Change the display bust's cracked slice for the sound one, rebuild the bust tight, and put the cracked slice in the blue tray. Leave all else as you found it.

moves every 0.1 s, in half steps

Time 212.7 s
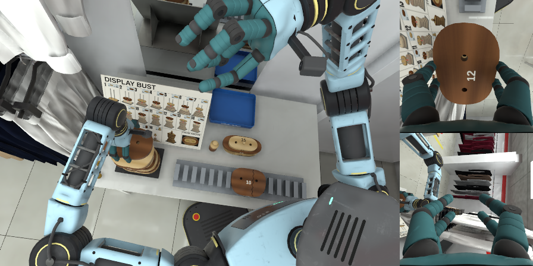C569 R508558297414525455477403490044t519470631i519530631m481530631r481470631e599607317 L460676305500600500486500401100t519557631i519441631m481441632r481558632e445636232

hold
hold
hold
hold
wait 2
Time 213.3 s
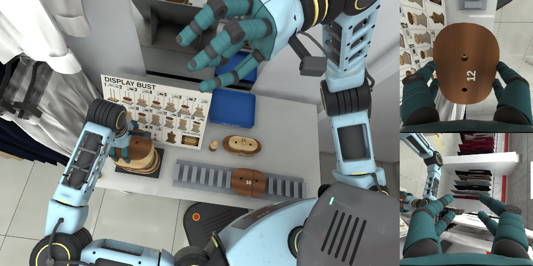C569 R508558297414525455477403490044t519470631i519530631m481530631r481470631e599607317 L460678306499600500486500401100t519557631i519441631m481441632r481558632e445636231

hold
L505498498
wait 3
L503502499
L503506499
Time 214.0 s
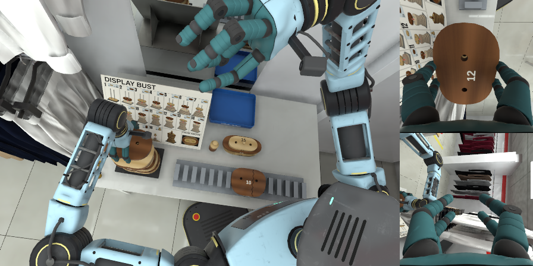C569 R508558297414525455477403490044t519470631i519530631m481530631r481470631e599607317 L460678306499600500486500401100t519557631i519441631m481441632r481558632e445637231

L503510499500502500500
L501510498
L501508498
hold
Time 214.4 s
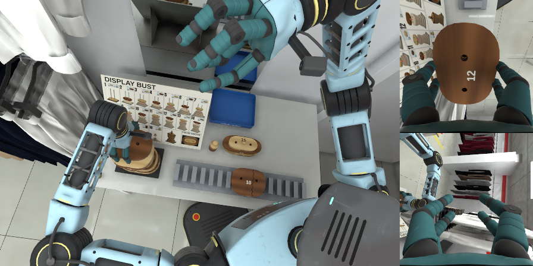C569 R508558297414525455477403490044t519470631i519530631m481530631r481470631e599607317 L460680306499600500485500401100t519557631i519441631m481441632r481558632e445637231

Lm500539501r500464501
hold
hold
L503502499
L504528497
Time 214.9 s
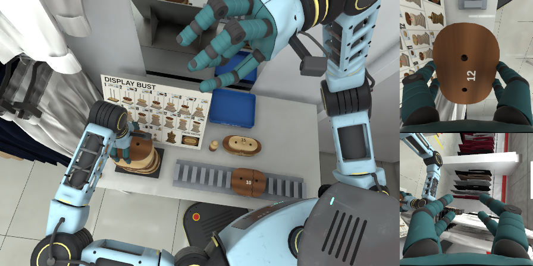C569 R508558297414525455477403490044t519470631i519530631m481530631r481470631e599607317 L460681306499600500485500401100t519557631i519441631m481441632r481558632e445637231

L504556497
L504580497
L504586497
L503570499500500500500
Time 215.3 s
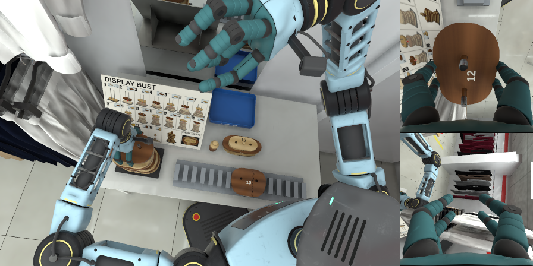C569 R508558297414526455477403490044t519470631i519530631m481530631r481470631e599607317 L460693306499600500486500401100t519557631i519441631m481441632r481558632e445640231

L503548499
hold
L502510497
hold
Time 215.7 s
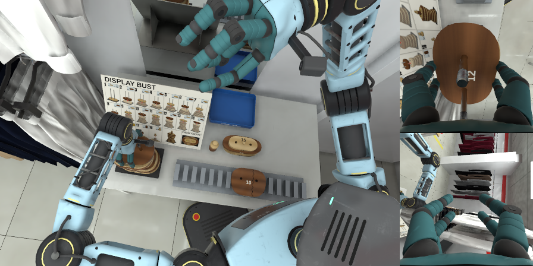C569 R508558297414525455477403490044t519470631i519530631m481530631r481470631e599607317 L460698306499600500485500401100t519557631i519441631m481441632r481558632e445642231

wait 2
Lt500481502i500529502m500529502r500473502
Lt500494501i500510502m500510502r500491502
Lt500501500i500499500m500499500r500501500
L503498499500500500500t500503500i500497500m500497500r500503500
Lt500505500i500495500m500495500r500505500
Lt500516495i500485494m500485494r500516494
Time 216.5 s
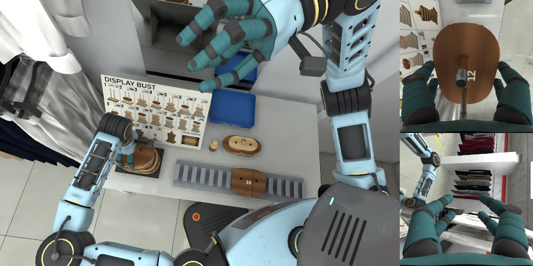C569 R508558297414525455477403489044t519470631i519530631m481530631r481470631e599607317 L460698306499600500486500401111t519563631i519436631m481436631r481563631e445642230

Lt500514495i500488495m500487495r500514495
Lt500509496m500492496r500509496
hold
hold
L504496497
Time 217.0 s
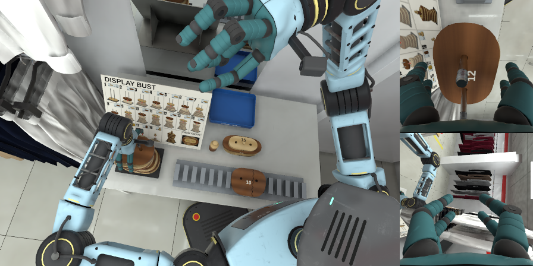C569 R508558297414525455477403490044t519470631i519530631m481530631r481470631e599607317 L460698306499600500486500401112t519575626i519426626m481426626r481574627e445642230

L503480499
L507460499
L526440503
L552432506e507478524
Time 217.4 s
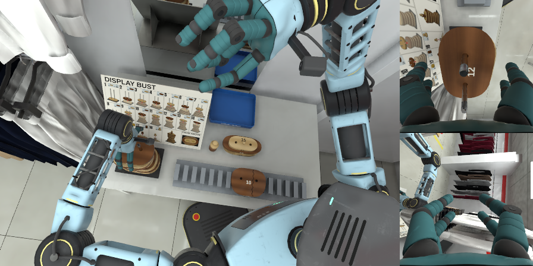C569 R508558297414525455477403489044t519470631i519530631m481530631r481470631e599607317 L461692306499600500486500401112t519575626i519426626m481426626r481574627e445641231

L586446514e509480542
L613470519e513484555
L630488522
L636496523
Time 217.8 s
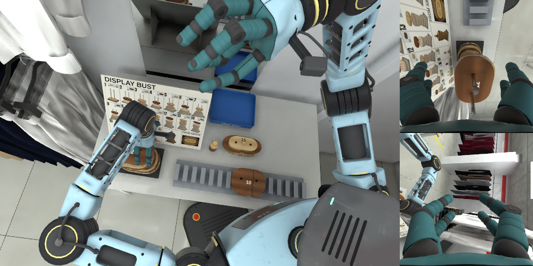C569 R508558297414525455477403489044t519470631i519530631m481530631r481470631e599607317 L479687309499600500486500401112t519575626i519426626m481426626r481574627e446638238

L639498522
L640498520
L640500520501500498500e545494587
L640504520
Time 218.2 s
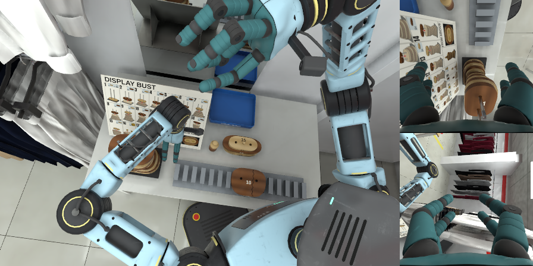C569 R508558297414526455477403490044t519470631i519530631m481530631r481470631e599607317 L500687313499600500486499401112t519575626i519426626m481426626r481574627e452638252

L639514522
L637526521
L632540521
L626554520502498497500
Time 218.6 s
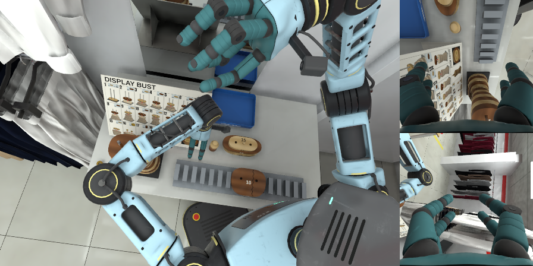C569 R508558297414526455477403489044t519470631i519530631m481530631r481470631e599607316 L522691317498600499486499401112t519575626i519426626m481426626r481574627e462639266

L620566519
L617574517e579534560
L616576518e587532558
L614578517
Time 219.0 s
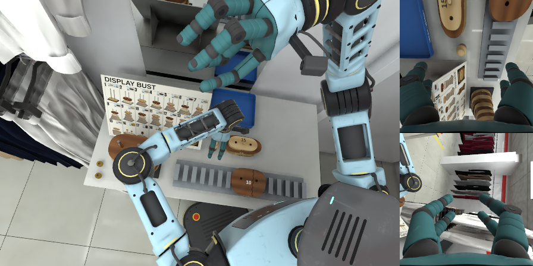C569 R508558297414525455477403490044t519470631i519530631m481530631r481470631e599607316 L541703320499600499487499401112t519575626i519426626m481426626r481574627e475644277

L614578517
L614580517
L614580517
L613580519
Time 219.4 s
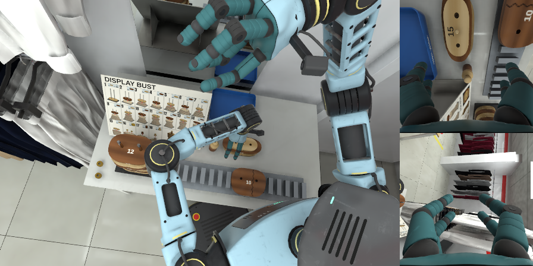C569 R509558297414525455477403490044t519470631i519530631m481530631r481470631e599607316 L559716323499600499487499401112t519575626i519426626m481426626r481574627e492650284

L614580517
L606576515
L577554510
L543530505
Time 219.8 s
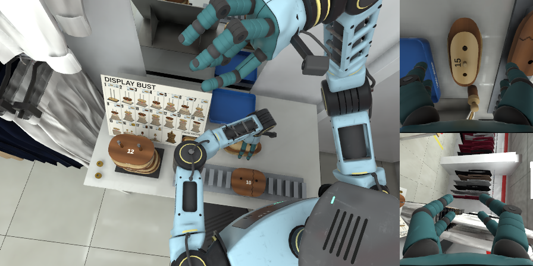C569 R509558297414525455477403490044t519470631i519530631m481530631r481470631e599607316 L575727325499600499487499401112t519575626i519426626m481426626r481574627e510657286

hold
hold
hold
hold
